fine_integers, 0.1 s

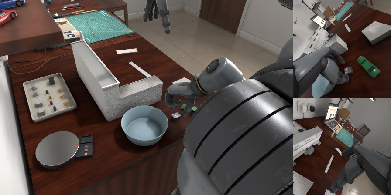R 606 -32 263, 0 0 -100, 100 0 0, 96, tips 17 -13 122, 29 106 124, 6 107 125, -18 107 121. L 399 10 44, -2 13 -99, -95 -30 -1, 22, tips 17 -20 124, 26 -72 125, 6 -44 75, -13 -40 67. Camera 24 370 540, 64 -40 -66, -52 -85 2
60569,-3179,26253,-22214,-22211,4,9600,1682,-1267,12194,2905,10594,12350,560,10698,12462,-1797,10677,12109,39905,1029,4440,-24589,18051,1456,2190,1675,-1975,12387,2584,-7246,12497,560,-4384,7512,-1310,-4017,6659

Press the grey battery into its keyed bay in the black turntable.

60551,-3168,26263,-22213,-22214,6,9600,1682,-1267,12195,2905,10594,12351,560,10697,12462,-1797,10676,12109,39871,969,3874,-24635,17999,1461,2139,1634,-1983,12331,2587,-7228,12505,560,-4387,7538,-1313,-4021,6713
